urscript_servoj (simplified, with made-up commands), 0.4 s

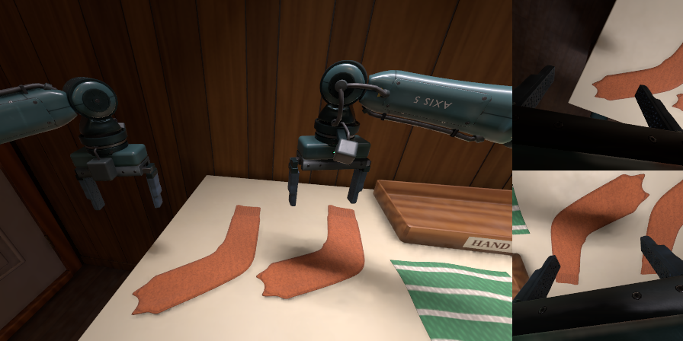R joints 114 39 -94 98 -70 98 -120, 446 -159 972, 0 0 -100, 0 100 0, 110. L joints 110 46 -96 91 104 -98 45, 489 240 948, 0 0 -100, 0 -100 0, 110. Torso joints 254. Base. Camera 120 -5 1210, 88 -6 -47, -7 -100 0
right: servoj([1.9832, 0.6759, -1.6350, 1.7155, -1.2235, 1.7156, -2.0872])
right: rq_move(0)
left: servoj([1.9278, 0.7957, -1.6797, 1.5814, 1.8224, -1.7145, 0.7909])
left: rq_move(0)
set_torso([0.254])
set_base([0.000, 0.000, 0.0000])

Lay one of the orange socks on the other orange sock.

right: servoj([1.9841, 0.6775, -1.6344, 1.7183, -1.2232, 1.7153, -2.0858])
left: servoj([1.9289, 0.7967, -1.6794, 1.5844, 1.8223, -1.7148, 0.7928])
set_base([0.027, 0.029, 0.0039])
